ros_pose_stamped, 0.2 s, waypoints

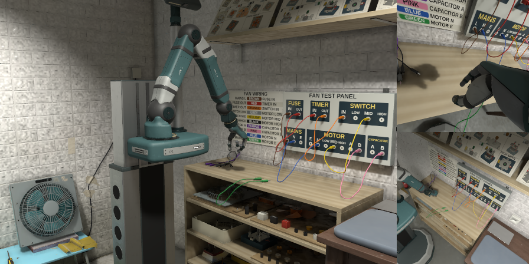R 67 426 136, -38 0 -93, 57 79 -23, 17, tips 15 25 124, 15 69 125, 6 44 74. Base. Camera 1241 -838 457, -75 65 -14, 66 75 -1
pose: {position: {x: 0.0668, y: 0.4265, z: 0.1359}, orientation: {x: -0.321, y: -0.927, z: 0.063, w: 0.181}}
gripper: {position: 0.0166}
thumb: {thumb_x: 0.0153, thumb_y: 0.0246, thumb_z: 0.1241}
index: {index_x: 0.0155, index_y: 0.0689, index_z: 0.1251}
middle: {middle_x: 0.0062, middle_y: 0.0435, middle_z: 0.0739}
base: {forward: 0.0000, left: 0.0000, turn_left: 0.000}

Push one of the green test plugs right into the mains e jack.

pose: {position: {x: 0.0776, y: 0.4286, z: 0.1274}, orientation: {x: -0.280, y: -0.947, z: 0.049, w: 0.151}}
gripper: {position: 0.0040}
thumb: {thumb_x: 0.0153, thumb_y: 0.0296, thumb_z: 0.1231}
index: {index_x: 0.0155, index_y: 0.0639, index_z: 0.1241}
middle: {middle_x: 0.0062, middle_y: 0.0435, middle_z: 0.0749}
